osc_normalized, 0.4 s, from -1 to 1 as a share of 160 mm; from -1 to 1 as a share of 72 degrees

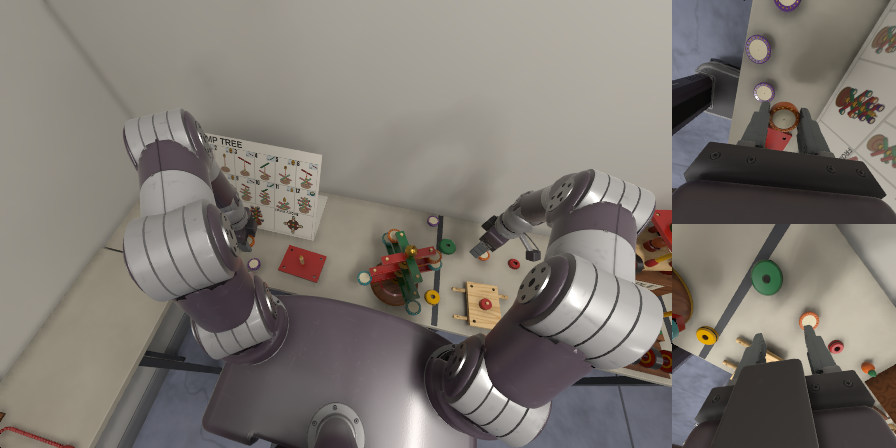R 464 -315 107, 3 5 -100, 78 -62 -1, 56. L 307 370 103, 0 1 -100, 98 19 0, 39. Base. Camera 7 17 859, 49 13 -86, 25 -97 0

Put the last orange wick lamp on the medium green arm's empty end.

[0.143, -0.224, -0.246, -0.024, 0.029, -0.239, -0.19, -0.045, -0.565, 0.151, -0.003, -0.001, 0.059, 0.37, 0.000, 0.000, 0.000]
